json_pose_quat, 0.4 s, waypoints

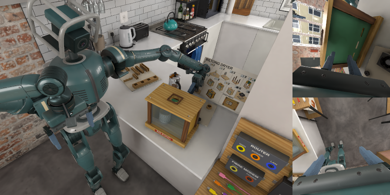R 357 -207 439, 0 0 -100, 0 -100 0, 110. L 386 514 196, 10 -92 -38, -4 38 -92, 39. Base. Camera 774 -313 899, -52 56 -65, 73 68 0
{"right": {"position": [0.357, -0.207, 0.439], "rotation": [0.000, -1.000, 0.000, 0.000], "gripper": 0.110}, "left": {"position": [0.386, 0.514, 0.196], "rotation": [0.028, -0.046, 0.831, -0.554], "gripper": 0.039}, "base": [0.000, 0.000, 0.000]}

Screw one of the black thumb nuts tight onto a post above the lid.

{"left": {"position": [0.405, 0.544, 0.159], "rotation": [0.044, -0.132, 0.922, -0.361]}}
